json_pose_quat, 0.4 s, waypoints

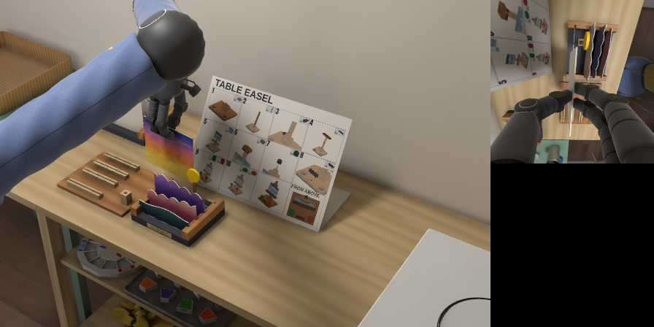R 720 -514 222, -1 9 -100, -93 37 4, 0, tips 0 -11 176, 15 10 177, -15 9 178. Base. Camera -790 -1045 1269, 79 17 -59, 21 -98 0
{"arm": {"position": [0.720, -0.514, 0.222], "rotation": [0.023, -0.562, 0.826, 0.042], "gripper": 0.000, "thumb": [0.000, -0.011, 0.176], "index": [0.015, 0.010, 0.177], "middle": [-0.015, 0.009, 0.178]}, "base": [0.000, 0.000, 0.000]}

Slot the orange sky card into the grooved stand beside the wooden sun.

{"arm": {"position": [0.691, -0.562, 0.215], "rotation": [0.020, -0.560, 0.826, 0.051], "thumb": [0.000, -0.005, 0.173], "index": [0.015, 0.005, 0.176], "middle": [-0.015, 0.004, 0.176]}}
